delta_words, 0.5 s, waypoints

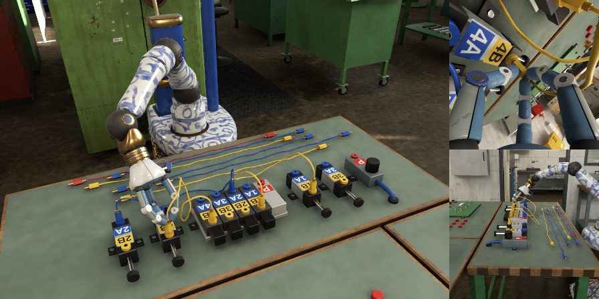R -162 609 670, 41 75 -53, 44 -67 -60, 11, tips 0 -17 146, 10 6 145, -9 7 145. Base. Camera 701, -2 53 85, 100 3 0

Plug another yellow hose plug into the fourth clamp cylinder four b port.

R left 3 down 27 away 5 tipaway 0 close 9i492497496m508496496 B500500500
